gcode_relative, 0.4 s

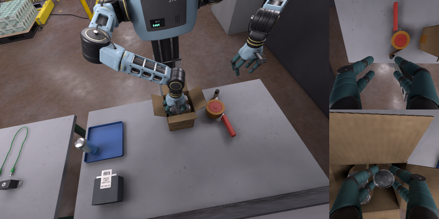R 450 -37 175, 0 -9 -100, 0 -100 9, 21, tips 20 -19 129, 19 19 130, -19 25 131, -19 -27 131. L 374 308 290, 0 0 -100, 0 -100 0, 43, tips 19 29 131, 19 -30 131, -19 -30 131, -19 30 131. Base. Camera 839 -77 817, -53 -1 -85, 16 98 -11

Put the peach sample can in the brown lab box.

T1 G91 G1 X-0.1 Y-0.4 Z-4.5 A0.0 B0.0 C0.0 S6.4
T1 M100 (thumb) -0.1 -1.1 1.0
T1 M100 (middle) 0.0 -1.0 0.0
T2 G91 G1 X0.0 Y0.0 Z0.0 A0.0 B0.0 C0.0 S43.1
